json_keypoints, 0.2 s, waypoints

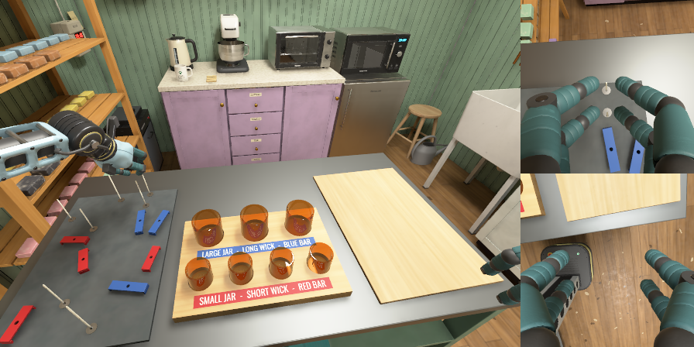R 283 -381 233, 21 -1 -98, -4 -100 0, 76, tips 19 -46 131, 19 46 131, -19 46 131, -19 -47 131. L 686 330 149, 60 2 -80, 2 -100 0, 15, tips 19 16 131, 19 -16 131, -19 -16 131, -19 16 131. Base. Camera 138 -4 547, 78 -3 -62, -4 -100 0
{"right": {"points": [258.5, -379.4, 350.2, 285.1, -332.6, 232.7, 281.2, -428.8, 232.9], "thumb": [18.5, -46.1, 131.4], "index": [18.6, 46.4, 131.3], "middle": [-18.6, 46.0, 131.3], "ring": [-18.6, -46.6, 131.3]}, "left": {"points": [613.9, 328.0, 245.1, 686.5, 312.2, 149.2, 685.7, 347.6, 149.3], "thumb": [18.6, 15.7, 130.9], "index": [18.6, -16.0, 130.8], "middle": [-18.6, -16.0, 130.8], "ring": [-18.6, 15.5, 130.7]}, "base": [0.0, 0.0, 0.000]}

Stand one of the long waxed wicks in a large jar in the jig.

{"right": {"points": [258.8, -379.6, 350.1, 285.4, -332.7, 232.5, 281.5, -429.1, 232.7], "thumb": [18.3, -46.2, 131.7], "index": [18.6, 48.1, 131.2], "middle": [-18.6, 47.6, 131.2]}, "left": {"points": [609.1, 327.2, 214.9, 681.7, 311.1, 119.1, 680.9, 347.1, 119.2], "thumb": [18.6, 15.9, 131.0], "index": [18.6, -16.4, 130.9], "middle": [-18.6, -16.4, 130.9], "ring": [-18.6, 16.5, 130.9]}, "base": [0.6, -0.5, 0.000]}
